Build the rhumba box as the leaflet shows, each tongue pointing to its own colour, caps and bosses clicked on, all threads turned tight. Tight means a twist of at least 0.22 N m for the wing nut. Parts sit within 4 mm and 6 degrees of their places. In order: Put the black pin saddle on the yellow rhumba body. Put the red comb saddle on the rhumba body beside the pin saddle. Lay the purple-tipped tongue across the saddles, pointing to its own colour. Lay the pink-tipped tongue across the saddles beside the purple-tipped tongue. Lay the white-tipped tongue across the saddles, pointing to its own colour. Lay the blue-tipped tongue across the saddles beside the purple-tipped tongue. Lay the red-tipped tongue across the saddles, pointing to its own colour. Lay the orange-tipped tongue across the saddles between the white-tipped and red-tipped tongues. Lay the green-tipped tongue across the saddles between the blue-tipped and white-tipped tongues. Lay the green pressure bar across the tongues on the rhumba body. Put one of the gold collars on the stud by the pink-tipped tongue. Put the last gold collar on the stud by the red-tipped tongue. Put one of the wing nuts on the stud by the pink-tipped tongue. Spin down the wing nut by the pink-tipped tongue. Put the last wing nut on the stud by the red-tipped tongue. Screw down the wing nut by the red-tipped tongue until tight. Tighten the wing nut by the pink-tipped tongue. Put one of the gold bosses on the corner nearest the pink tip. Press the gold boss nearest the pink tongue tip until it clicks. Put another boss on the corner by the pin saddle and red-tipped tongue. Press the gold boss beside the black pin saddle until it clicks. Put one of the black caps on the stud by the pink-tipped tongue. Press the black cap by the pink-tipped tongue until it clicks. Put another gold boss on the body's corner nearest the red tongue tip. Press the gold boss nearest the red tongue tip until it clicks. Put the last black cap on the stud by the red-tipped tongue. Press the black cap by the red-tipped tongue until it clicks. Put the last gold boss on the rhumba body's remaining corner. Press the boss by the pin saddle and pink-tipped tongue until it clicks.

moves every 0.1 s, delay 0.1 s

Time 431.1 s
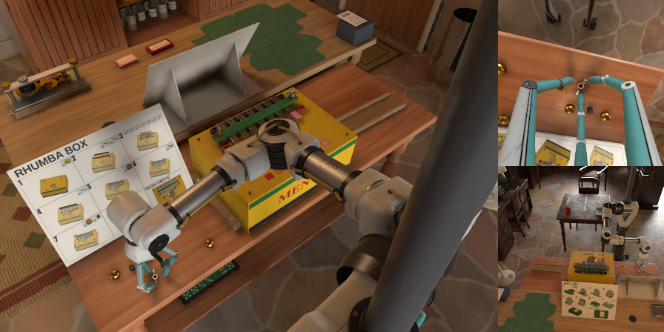C549 R440745366500600500406500466036t500476699i521512700m479512699e521665410

hold
hold
hold
Rt500505500i496497500m504498500
hold
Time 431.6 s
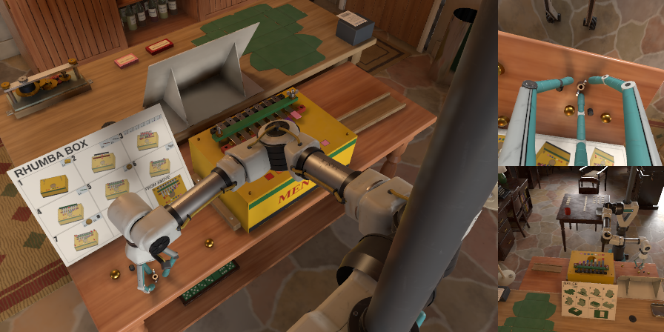C549 R440746366500600500406500466035t500476699i521512699m479512699e521666410

Rt500505500i496498500m504498500
Rt500505500i495498500m504497500
Rt500505500i496498500m504497500
Rt500505500i496498500m504498500
